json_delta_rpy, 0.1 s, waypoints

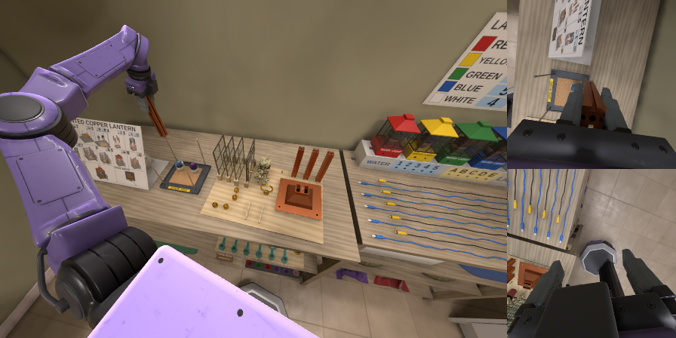R 461 -479 400, 0 0 -100, -71 -71 0, 94. L 482 665 349, -3 31 -95, 97 25 5, 28. Base. Head 26 50. Camera 120 35 693, 58 28 -77, 44 -90 0

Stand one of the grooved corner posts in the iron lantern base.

{"right": {"position": {"x": -0.2, "y": -0.7, "z": -0.2}, "rotation": {"roll": 0.3, "pitch": 0.2, "yaw": 0.9}}, "left": {"position": {"x": 2.7, "y": 5.0, "z": -8.1}, "rotation": {"roll": -0.3, "pitch": 0.0, "yaw": 0.0}, "grip": 0.00}, "head": {"pan": -0.3, "tilt": -0.1}}
